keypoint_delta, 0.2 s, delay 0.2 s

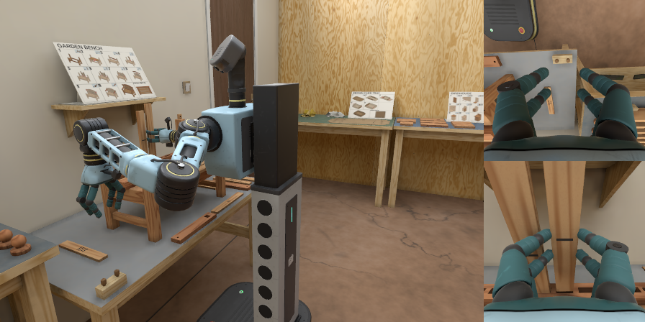R -455 274 1499, -88 1 47, 47 0 88, 33, tips 19 -24 130, 19 25 131, -19 25 131, -19 -24 131. L -400 353 799, 0 100 0, -51 0 -86, 43, tips 18 30 131, 19 -30 131, -19 -30 131, -19 30 131. Base. Camera 648, -1 27 96, 100 3 0

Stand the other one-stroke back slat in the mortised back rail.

R500511500508501513494501487t500519493i500469487m500469486r500529488 L500500500498500496502500504t500499500i500500500m500500500r500499500 B500500500
